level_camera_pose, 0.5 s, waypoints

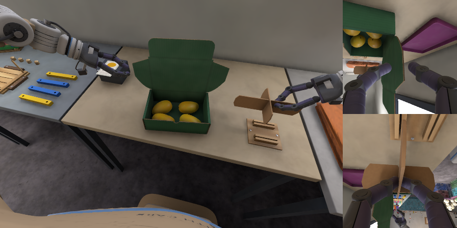R 361 380 335, -65 75 15, -22 1 -97, 0, tips 0 -7 145, 0 6 146. L -171 343 469, 76 61 21, -26 0 96, 26, tips 0 21 146, 0 -21 147. Base. Head 13 52. Camera 526, 0 80 61, 100 0 0
R590595334435575515478501403000t500500500i500500500 L457586367576561521474500596026t500500500i500500500 B500500500 E500500

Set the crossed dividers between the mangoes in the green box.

R542596341434574509486500401000t500521488i500469480
